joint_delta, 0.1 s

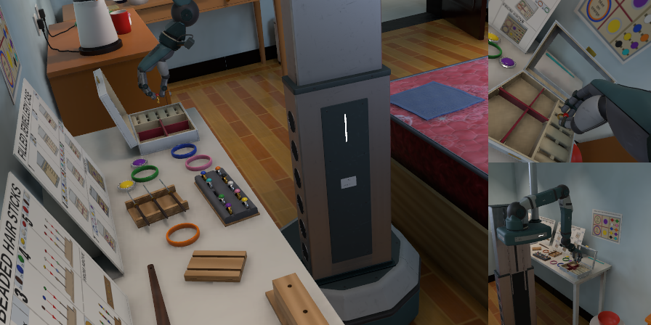R joints -90 66 115 -40 0, 45 475 107, 0 3 -100, 0 100 3, 8, tips 15 36 124, 24 59 125, 7 59 125. Torso joints 881. Base. Camera -1408 469 615, 87 -12 -47, -21 -97 -14

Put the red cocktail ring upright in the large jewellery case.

R498500500500501497t500502499i499500500m500498499 B544501536
